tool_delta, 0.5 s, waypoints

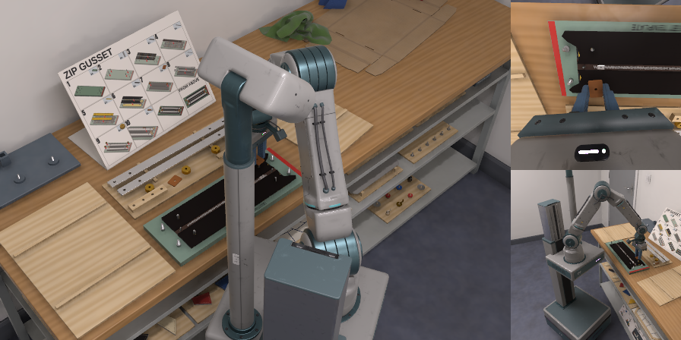R 9 1308 1308, 0 100 1, -68 1 -74, 25. Base. Camera 1379, 0 72 69, 100 0 0

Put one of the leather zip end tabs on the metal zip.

R537478519500500512494 B500500500
